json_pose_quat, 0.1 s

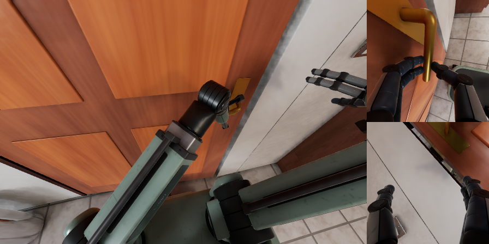R 263 -481 1162, 87 11 -49, 23 78 58, 126, tips 0 -75 146, 12 74 147, -12 74 147. L 363 -239 990, 36 -38 -85, -93 -13 -34, 11, tips 0 13 144, 12 -15 146, -12 -14 146. Camera 31 -17 1455, 58 -13 -80, -22 -97 0
{"right": {"position": [0.263, -0.481, 1.162], "rotation": [0.461, 0.254, 0.824, 0.208], "gripper": 0.126, "thumb": [0.000, -0.075, 0.146], "index": [0.012, 0.074, 0.147], "middle": [-0.012, 0.074, 0.147]}, "left": {"position": [0.363, -0.239, 0.990], "rotation": [0.015, 0.702, -0.658, 0.273], "gripper": 0.011, "thumb": [0.000, 0.013, 0.144], "index": [0.012, -0.015, 0.146], "middle": [-0.012, -0.014, 0.146]}}

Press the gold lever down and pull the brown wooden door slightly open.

{"right": {"position": [0.263, -0.482, 1.162]}, "left": {"position": [0.320, -0.230, 0.995], "rotation": [-0.020, 0.687, -0.688, 0.234], "gripper": 0.000, "thumb": [0.000, -0.005, 0.135], "index": [0.012, 0.002, 0.139], "middle": [-0.012, 0.002, 0.139]}}
